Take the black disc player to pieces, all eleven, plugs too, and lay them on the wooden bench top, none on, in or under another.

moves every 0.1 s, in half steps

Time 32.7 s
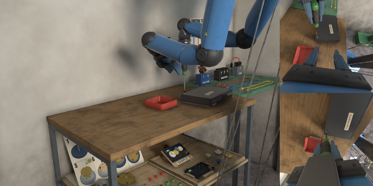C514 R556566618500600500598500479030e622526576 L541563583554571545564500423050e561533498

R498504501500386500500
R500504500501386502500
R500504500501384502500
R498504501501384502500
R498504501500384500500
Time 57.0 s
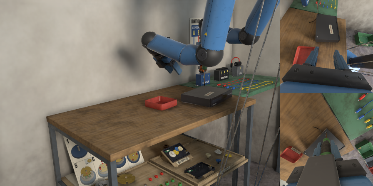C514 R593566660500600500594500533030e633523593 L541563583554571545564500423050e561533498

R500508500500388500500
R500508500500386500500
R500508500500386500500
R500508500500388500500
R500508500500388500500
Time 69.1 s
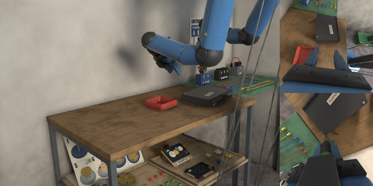C514 R593566660500600500406500465030e633523593 L541563583554571545564500423050e561533498

R500504500500498500500
hold
R500502500
R500496500
R500490500500508500500
R500488500500548500500
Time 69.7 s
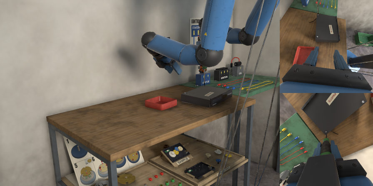C514 R593565660500600500406500467030e633523593 L541564583554571545564500423050e561533498

R499494498500590500500
R499498498500608500500
R500498500500612500500
R500498500500614500500
R500500500500612500500
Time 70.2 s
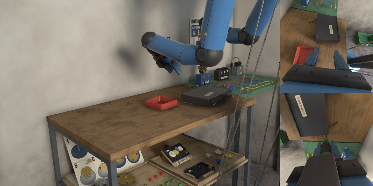C514 R593564660500600500427500568030e633523593 L541563583554571545564500423050e561533498

R500500500499612498500
R500500500499614498500
R500498500500614500500
R500498500500612500500
R500498500500612500500
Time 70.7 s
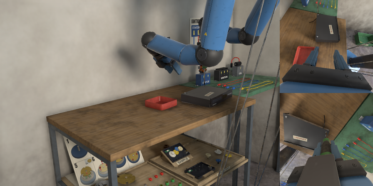C514 R593564660500600500525500597030e632523593 L541564583554571545564500423050e561533498

R500500500500614500500
R500500500500614500500
R502498499500614500500
R502498499500612500500
R500498500500612500500
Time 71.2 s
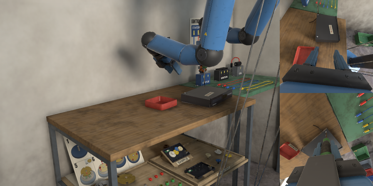C514 R593565660500600500597500524030e632523593 L541564583554571545564500423050e561533498

R500500500500614500500
R502498499500614500500
R502498499500612500500
R500498500502612499500
R499500498502614499500
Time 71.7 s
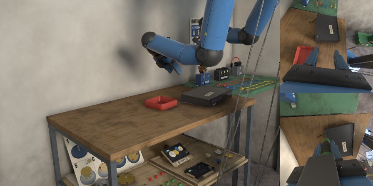C514 R593564661500600500567500425030e632523593 L541564583554571545564500423050e561533498

R501502498500606500500
R501506498500564500500
R500512500500514500500
R500510500500456500500
R500504500500410500500
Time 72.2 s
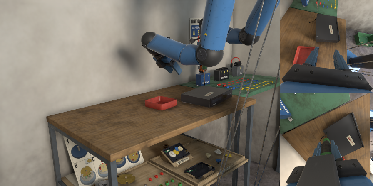C514 R593566660500600500554500416030e633523593 L541563583554571545564500423050e561533498

R500504500500390500500
R501504502500386500500
R501504502500386500500
R501504502500386500500
R500504500500384500500
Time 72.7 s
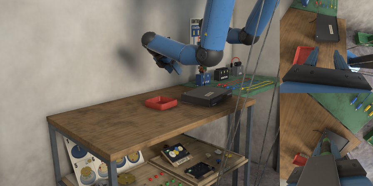C514 R593566660500600500600500507030e633523593 L541563583554571545564500423050e561533498

R500504500500384500500
R500504500500386500500
R500504500500384500500
R500504500500384500500
R500504500500386500500
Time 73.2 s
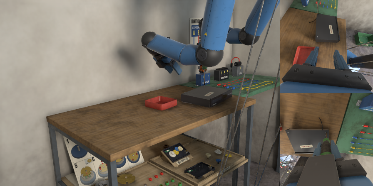C514 R593566660500600500541500591030e633523593 L541563583554571545564500423050e561533498

R500504500500384500500
R500504500500384500500
R500504500500386500500
R500504500500384500500
R502504499501384502500
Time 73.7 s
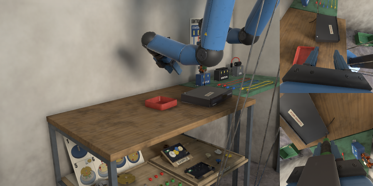C514 R593566660500600499438501579030e632523593 L541563583554571545564500423050e561533498

R502504499501386502500
R500504500500386500500
R500504500500384500500
R500504500500384500500
R502504499501392502500
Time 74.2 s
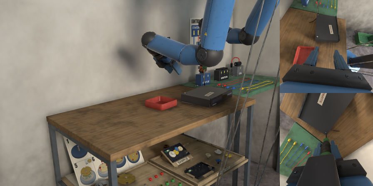C514 R593566660500600500401500484030e632523593 L541563583554571545564500423050e561533498

R502504499501432502500
R500504500500476500500
hold
R500504500500498500500
hold
R500502500
R500496500
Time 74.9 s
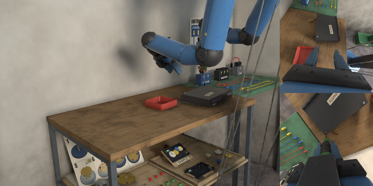C514 R593566660500600500406500465030e633523593 L541564583554571545564500423050e561533498

R500490500500508500500
R500488500500548500500
R500494500500590500500
R499498498500608500500
R499498498500612500500
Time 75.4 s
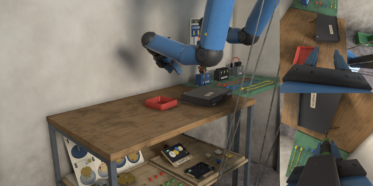C514 R593564660500600500405500531030e633523593 L541563583554571545564500423050e561533498

R500498500500614500500
R500500500500612500500
R500500500499612498500
R500500500499614498500
R500498500500614500500
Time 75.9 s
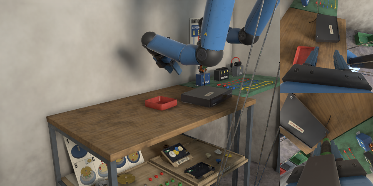C514 R593564660500600500483500598030e632523593 L541564583554571545564500423050e561533498

R500498500500612500500
R500498500500612500500
R500498500500612500500
R500500500500614500500
R502500499500614500500
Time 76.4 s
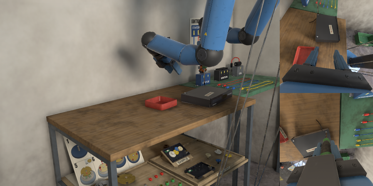C514 R593564660500600500579500562030e632523593 L541564583554571545564500423050e561533498

R502498499500614500500
R502498499500612500500
R500498500500612500500
R500500500500614500500
R500500500500614500500
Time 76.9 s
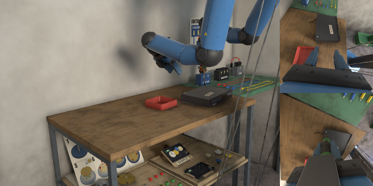C514 R593564660500600500592500460030e632523593 L541564583554571545564500423050e561533498

R502498499500612500500
R502498499500612500500
R499500498500606500500
R499508498500566500500
R500512500502514499500
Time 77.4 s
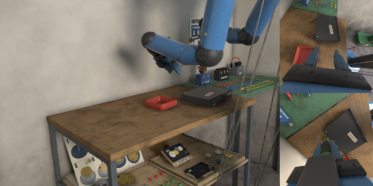C514 R593566660500600500533500406030e633523593 L541564583554571545564500423050e561533498

R500508500502456499500
R500504500500410500500
R501504502500390500500
R501504502500386500500
R500504500500384500500
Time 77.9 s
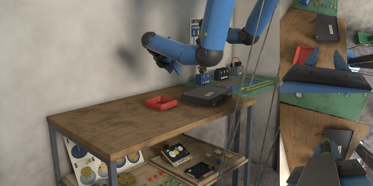C514 R593566660500600500594500465030e633523593 L541563583554571545564500423050e561533498

R500504500500384500500
R500504500500386500500
R500504500500386500500
R500504500500384500500
R500504500500384500500
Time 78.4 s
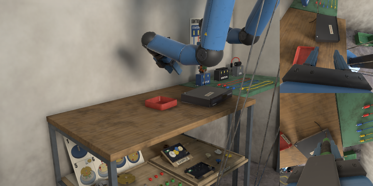C514 R593566660500600500575500566030e633523593 L541563583554571545564500423050e561533498

R500504500500386500500
R500504500500386500500
R500504500500384500500
R500504500500384500500
R500504500500386500500
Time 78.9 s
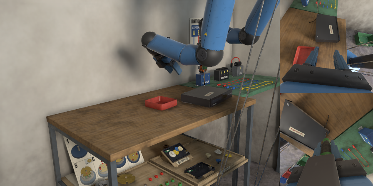C514 R593566660500600500477500597030e632523593 L541563583554571545564500423050e561533498

R500504500500386500500
R500504500500384500500
R500504500501384502500
R502504499501386502500
R500504500501386502500
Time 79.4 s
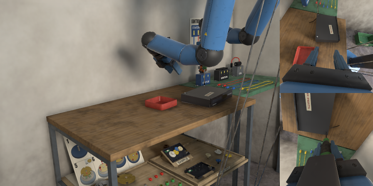C514 R593566660500600500403500526030e633523593 L541563583554571545564500423050e561533498

R500504500500384500500
R500504500500392500500
R500504500500432500500
hold
hold
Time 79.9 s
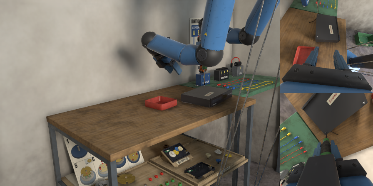C514 R593566660500600500406500465030e632523593 L541563583554571545564500423050e561533498

hold
R500496500
R500490500500506500500
R500488500500542500500
R500494500500582500500
R499498498500600500500
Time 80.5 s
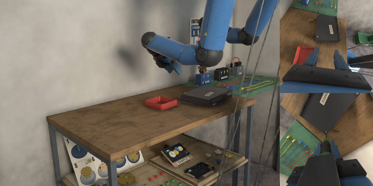C514 R593564660500600500400500496030e632523593 L541564583554571545564500423050e561533498

R499498498500604500500
R500498500500604500500
R500500500500604500500
R500500500500604500500
R500500500500604500500
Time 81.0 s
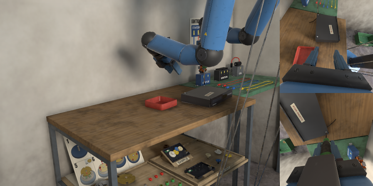C514 R593564660500600500442500582030e633523593 L541564583554571545564500423050e561533498

R500498500500604500500
R500498500499604498500
R500498500499604498500
R500500500500604500500
R500500500500604500500
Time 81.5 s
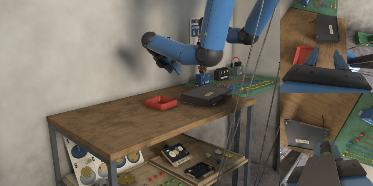C514 R593564660500600500537500593030e632523593 L541564583554571545564500423050e561533498

R502498499500604500500
R502498499500604500500
R502500499500596500500
R500506500500560500500
R500512500500514500500
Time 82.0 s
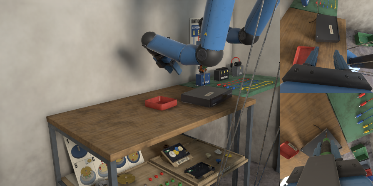C514 R593565660500600500594500534030e632523593 L541563583554571545564500423050e561533498

R500510500500460500500
R500504500502416499500
R500504500502398499500
R500504500500394500500
R500504500500394500500
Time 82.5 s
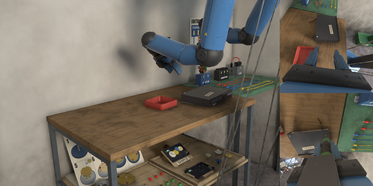C514 R593566660500600500550500586030e632523593 L541563583554571545564500423050e561533498

R500504500500394500500
R500504500500394500500
R500504500500394500500
R502504499500394500500
R502504499500394500500
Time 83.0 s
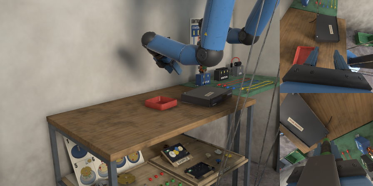C514 R593566660500600500455500589030e632523593 L541563583554571545564500423050e561533498

R502504499500394500500
R500504500500394500500
R500502500500394500500
R500502500500394500500
R502502499500394500500
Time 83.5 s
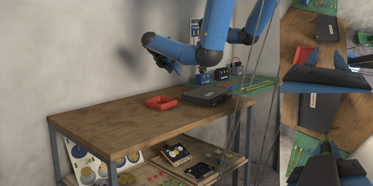C514 R593566660500600500401500511030e632523593 L541563583554571545564500423050e561533498

R502502499500402500500
R500502500500438500500
hold
hold
hold
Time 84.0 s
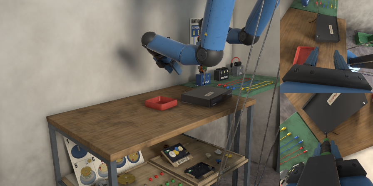C514 R593566660500600500406500465030e633523593 L541563583554571545564500423050e561533498

R500484500
R499468496500504500500
R492468486500518500500
R485482473500536500500
R476492459500558500500
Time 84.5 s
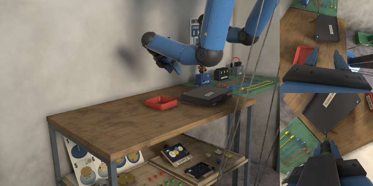C514 R591560657500600500402500478030e632523592 L541564583554571545564500423050e561533498

R469496446500576500500
R463498439501586502500
R460500436501592504500
R460500436501592504500
R460500436501592504500
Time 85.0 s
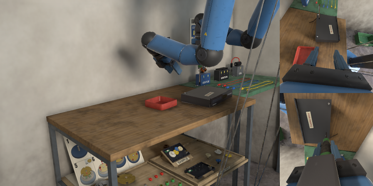C514 R583560643499600501413498548030e631527582 L541564583554571545564500423050e561533498

R462500436499592504500
R462500434497592505500
R459504432489590505500
R457506433482584509500
R460512434475572513500
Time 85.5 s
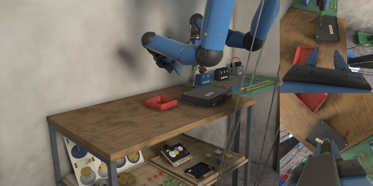C514 R570561622494600497487502599030e631529575 L541563583554571545564500423050e561533498

R460516436468562519500
R461516440464556520500
R461516440464554520500
R461516440462552519500
R461514440459550517500
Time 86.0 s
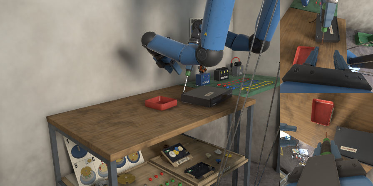C514 R559566605470592475536535586030e636531570 L541564583554571545564500423050e561533498

R462512442456548514500
R465512445456544512500 L502502501
R470510456461534510500 L511514510
R479506468471524506500 L521526515
R490502484484514502500 L526532520
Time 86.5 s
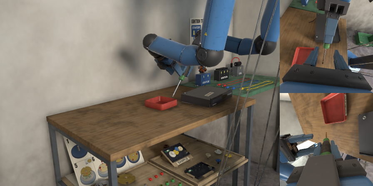C514 R551569592451576458557565550030e641533566 L543567585554571545564500423050e562533498

R497500495 L527534522
L526532520
L521526517
L513514509
L503504503
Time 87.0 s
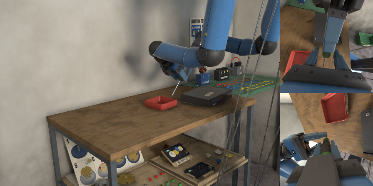C514 R550569591450575458558566548030e641533566 L549574590554571545563500423050e563533498

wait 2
L500498500500500500460
L500498500500500500460
L500500500500500500460
hold
L501500498500500500460
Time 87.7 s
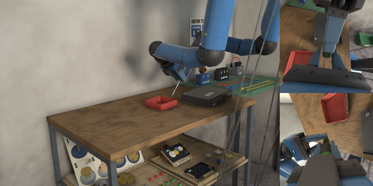C514 R550569591450575458558566548030e641533566 L549574590554571545564500423030e563533499

L502498499500500500470
L500498500
hold
hold
hold
R502500499500500500522
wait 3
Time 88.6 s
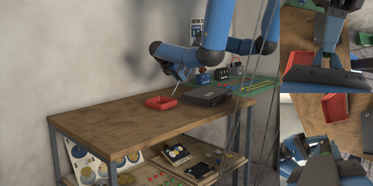C514 R550569591449575458558566548038e641533565 L549574590554571545563500423026e563533498

hold
R500500500
hold
hold
R505490505
R518472514
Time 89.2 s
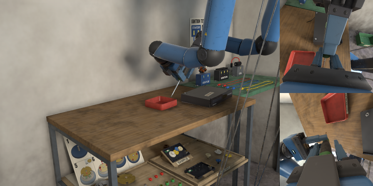C514 R551568592449575458558566548052e642533566 L549574590554571545564500423026e563533498

R530454525
R540442533
R540442533
R531454525
R519470516
